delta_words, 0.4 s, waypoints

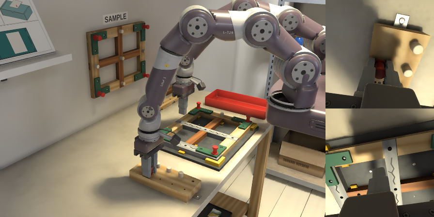R 91 558 1243, 0 100 0, 56 0 83, 0. L -33 615 896, 1 100 0, 56 0 83, 19. Base. Camera 647, 1 40 91, 100 -2 0

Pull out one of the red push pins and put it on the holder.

R right 0 L right 0 open 11 B500500500
